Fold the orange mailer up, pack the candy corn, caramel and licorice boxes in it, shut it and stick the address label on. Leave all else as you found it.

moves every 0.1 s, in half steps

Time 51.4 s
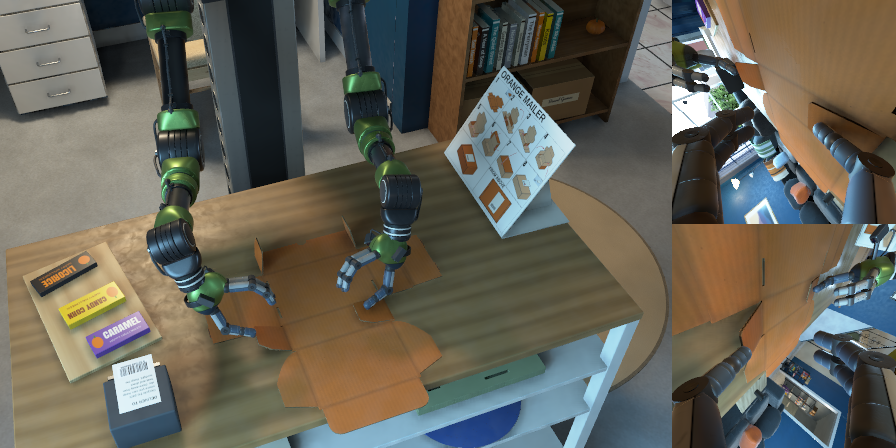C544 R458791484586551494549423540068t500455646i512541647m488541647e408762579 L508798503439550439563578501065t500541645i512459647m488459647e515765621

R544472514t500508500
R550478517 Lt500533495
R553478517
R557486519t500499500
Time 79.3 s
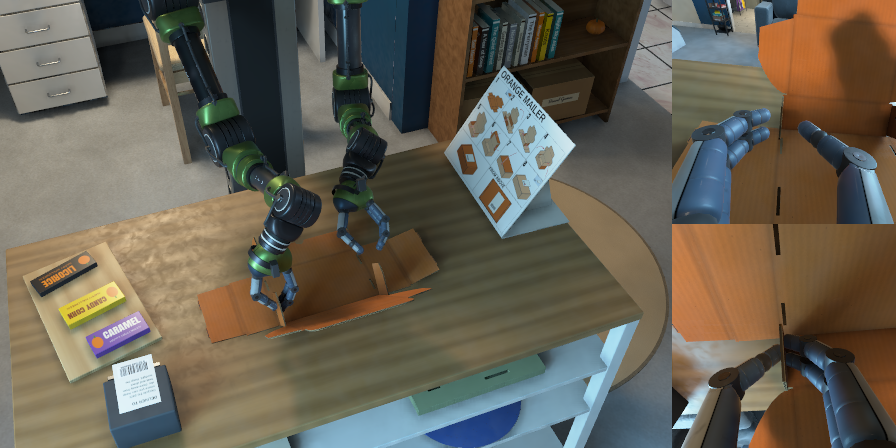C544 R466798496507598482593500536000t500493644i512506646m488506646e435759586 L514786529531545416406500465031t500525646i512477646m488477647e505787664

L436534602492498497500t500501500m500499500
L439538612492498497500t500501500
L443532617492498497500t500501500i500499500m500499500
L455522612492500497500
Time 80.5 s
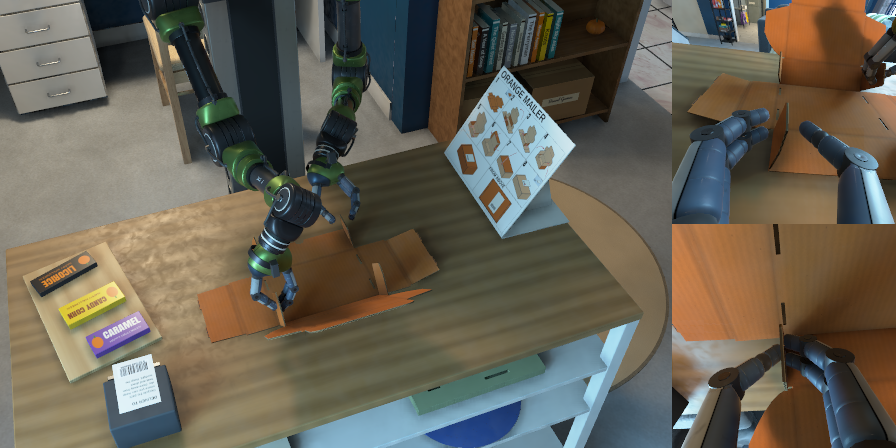C544 R466798496507598482593500536000t500493644i512506646m488506646e435759586 L500794559533538413407500464032t500525646i512476646m488476647e505787699

L516518464t500496500i500503500m500504500
L516516467t500496499i500503499m500504499
L516510478t500488496i500510497m500510497
L516504491t500496500i500504500m500504500
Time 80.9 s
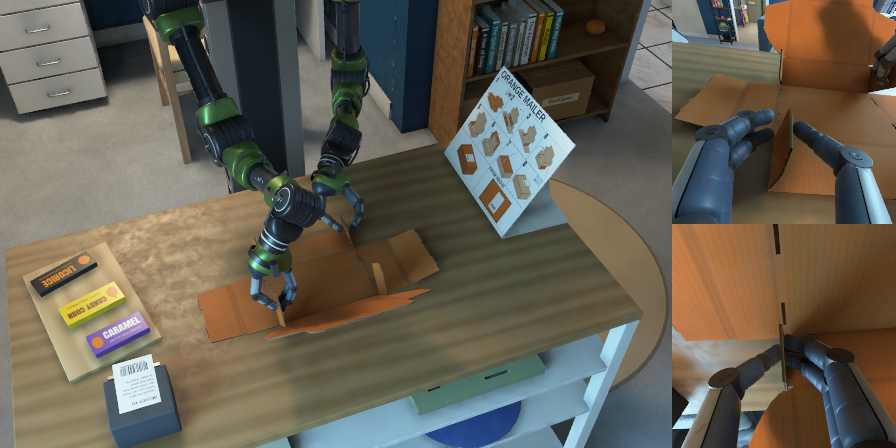C544 R466798496507598482593500536000t500493644i512506646m488506646e435759586 L503797554533538413407500464015t500515643i512483645m488484645e504788694

L517500501m500502501
L518500505t500501503i500501502m500501502
Lt500501500i500499500m500500501
Lt500491497i500506498m500507498
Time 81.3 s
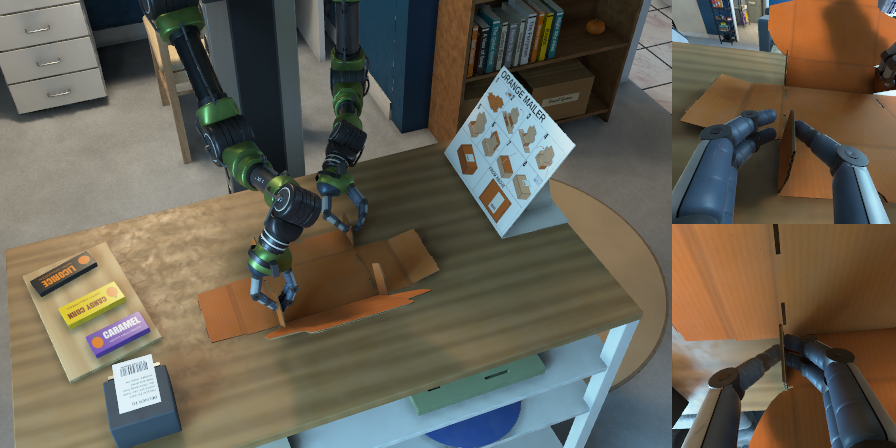C544 R466798496507598482593500536000t500493644i512506646m488506646e435759586 L505797554533538413407500465015t500516645i512483646m488485647e504788694

Lt500499500i500502500m500501500
Lt500496499i500503500m500504499
Lt500501502i500500502m500501501
Lt500498501i500503501m500504501
Lt500498501i500504500
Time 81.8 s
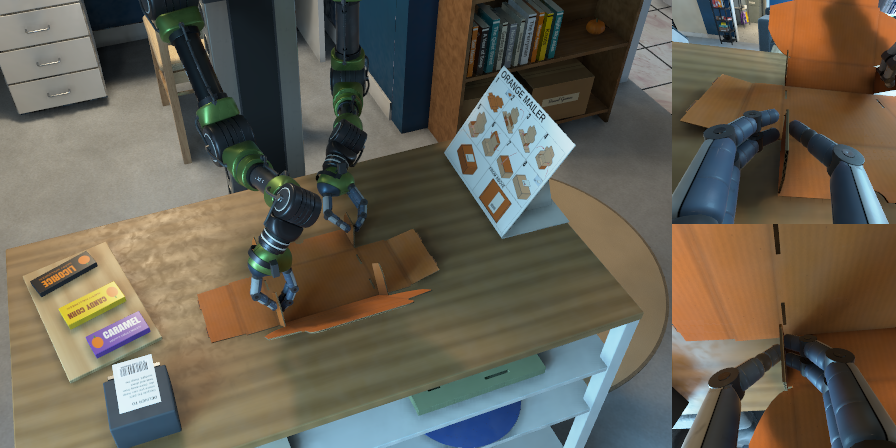C544 R466798496507598482593500536000t500493644i512506646m488506646e435759586 L505797554533538413407500464008t500513645i512486647m488489647e504788695

Lt500496500i500505500m500505500
Rt500524486i500478488m500478488 Lt500495500i500505500m500506500
Lt500495500i500505500
Lt500501500i500505500m500501499
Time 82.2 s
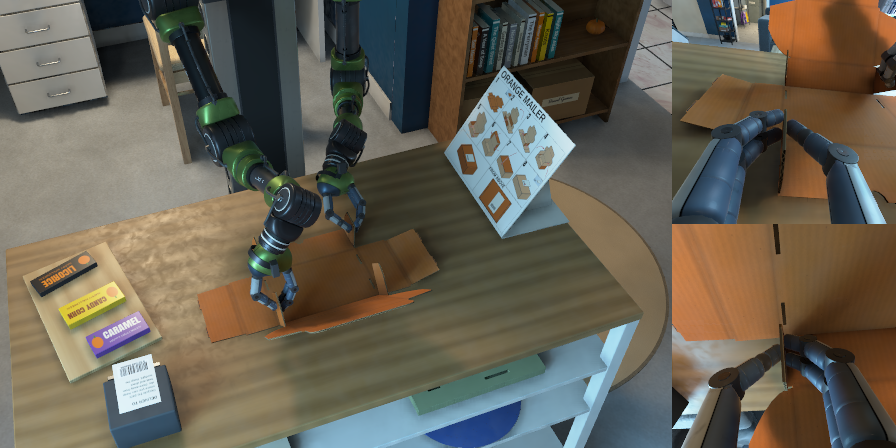C544 R466798496507598482593500536000t500493644i512506646m488506646e435759586 L505797554533538413407500464000t500509646i512492647m488492648e504788695

Lt500489494i500508496m500511495
Lt500478487i500516491m500519490
Lt500471481i500520488m500524487
Lt500473483
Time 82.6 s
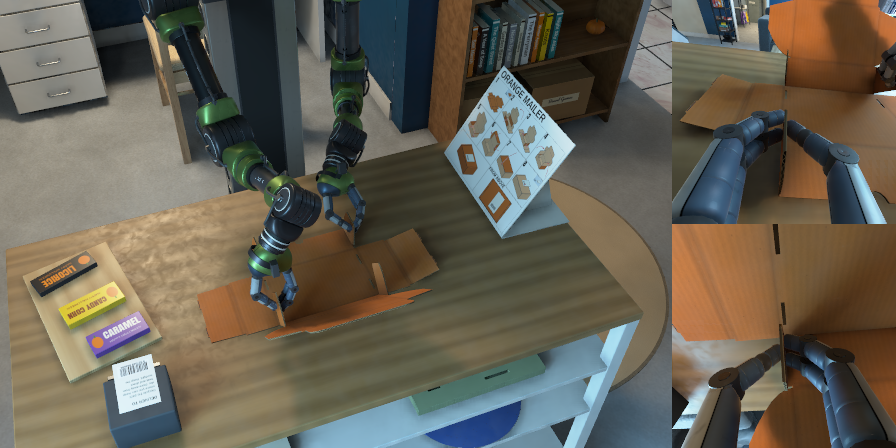C544 R466798496507598482593500536000t500493644i512506645m488506646e435759586 L506797554533538413407500464000t500508644i512494646m488494647e504788695

L500498503
hold
hold
hold
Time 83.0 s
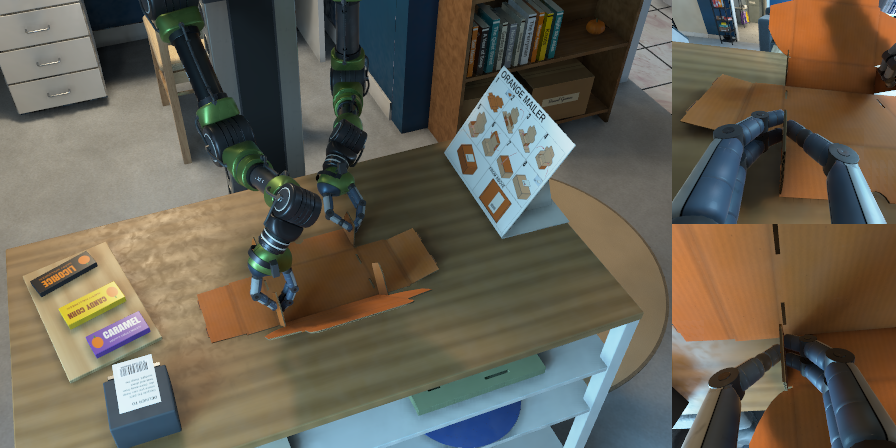C544 R466798496507598482593500536000t500493644i512506645m488506646e435759586 L506797554533538414407500464000t500508644i512494646m488494647e504788695

L500498497511502504500
L501498492525502510500
L505498485539502514500
L508498479547500517500
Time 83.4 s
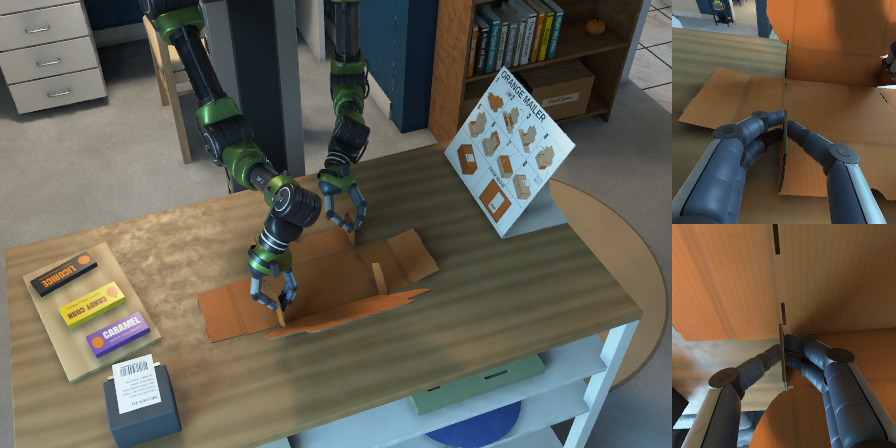C544 R466798496507598482593500536000t500493644i512506646m488506646e435759586 L506797553530551419406500465000t500508644i512494645m488494647e503789690

L510498475550500517500
L510500472550500517500
L512502471550500517500
L512506471548500519500
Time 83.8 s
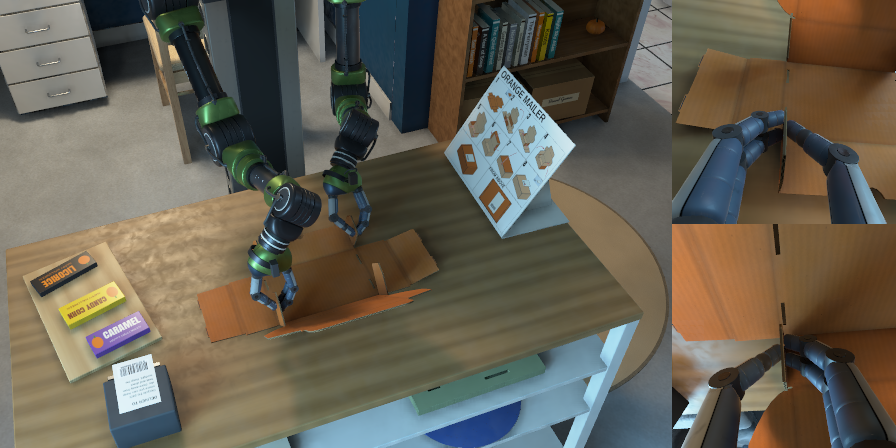C544 R466798496507598482593500536000t500493644i512506646m488506646e435759586 L508796549523574437406500465000t500507644i512494645m488494647e504788672

L512508471548500519500
L512510471547500517500
L512512471547500517500
L512514471547500517500
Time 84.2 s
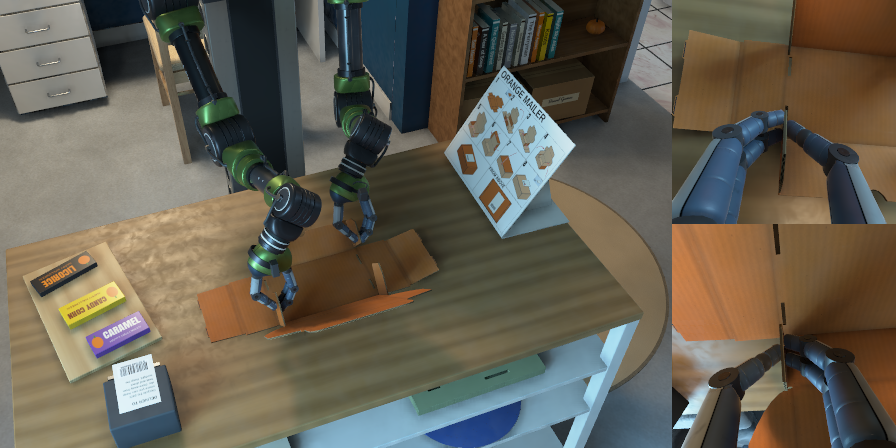C544 R466798496507598482593500536000t500493644i512506646m488506646e435759586 L509797544515590459406500465000t500507644i512494645m488494647e507784653

L510518472547500517500
L512520474547500517500
L510522475547500517500
L509524476544500517500
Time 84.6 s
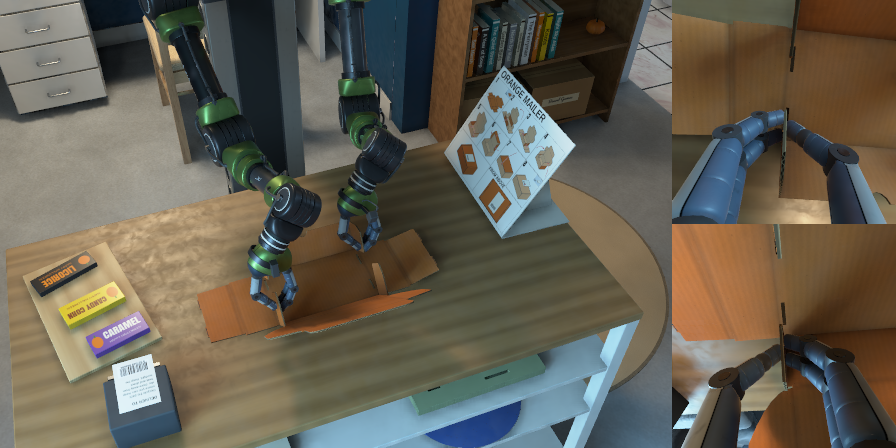C544 R466798496507598482593500536000t500493644i512506646m488506646e435759586 L511800540506599485406500465000t500507644i512493645m488494646e511777636

L507526481533500513500
L505530485521500508500
L505530488
L504532489
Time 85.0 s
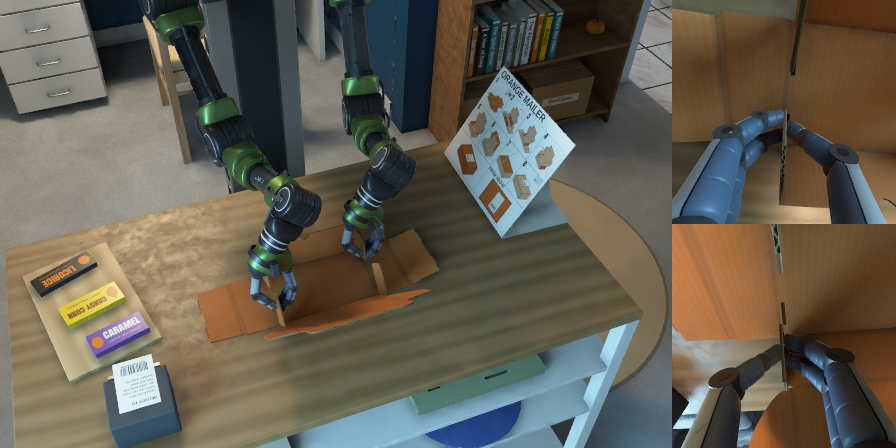C544 R466798496507598482593500536000t500492644i512506646m488506646e435759586 L512803538501600497406500465000t500507644i512493646m488494646e513771627

L502532493493500498500
L500530494489500496500
L500524497489500496500
hold
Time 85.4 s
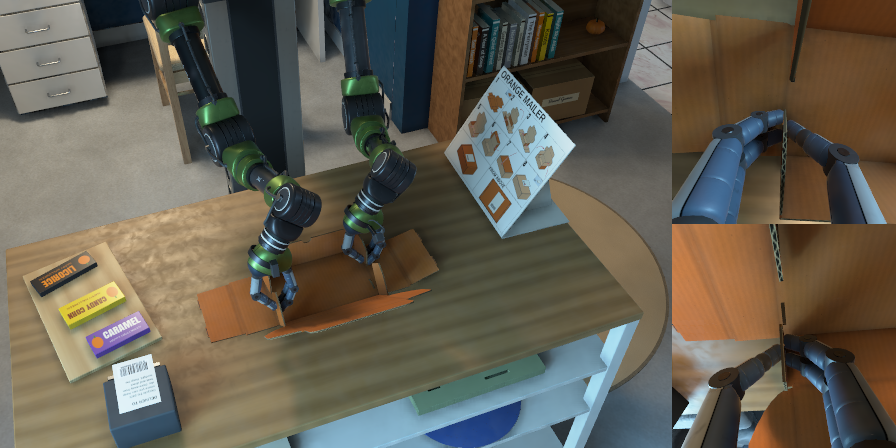C544 R466798496507598482593500536000t500492644i512506646m488506646e435759586 L512806536502600494406500465000t500507644i512493646m488494645e513771628

L499514501
Rt500523487m500477487 L499512501496500498500t500475485i500522488
hold
hold
